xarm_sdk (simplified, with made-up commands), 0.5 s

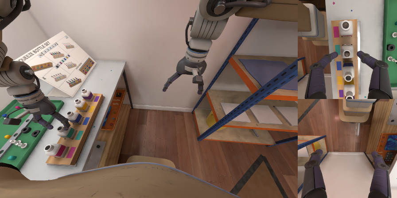R 397 -100 1067, 0 0 -100, 0 100 0, 126, tips 0 -74 146, 0 74 147. L 215 407 975, -26 -2 -97, -5 100 -1, 50, tips 0 33 145, 0 -33 146. Base. Camera 96 10 1376, 61 7 -79, 11 -99 0
right.set_servo_cartesian([397.4, -99.6, 1066.8, -179.8, -0.1, 180.0])
right.set_gripper_position(850)
right.move_thumb(0.0, -74.4, 146.1)
right.move_index(0.0, 73.7, 146.7)
left.set_servo_cartesian([215.3, 406.6, 975.2, -179.6, -15.1, -177.5])
left.set_gripper_position(335)
left.move_thumb(0.0, 33.5, 145.4)
left.move_index(0.0, -32.8, 146.3)
base.move(0.0, 0.0, 0.0)

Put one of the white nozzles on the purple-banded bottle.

right.set_servo_cartesian([397.6, -99.2, 1066.8, -179.9, 0.0, 180.0])
right.move_index(0.0, 73.6, 146.8)
left.set_servo_cartesian([237.3, 499.9, 976.8, -176.7, -7.6, -197.9])
left.set_gripper_position(184)
left.move_thumb(0.0, 22.6, 145.4)
left.move_index(0.0, -21.0, 146.3)
base.move(-0.1, 0.1, 0.0)
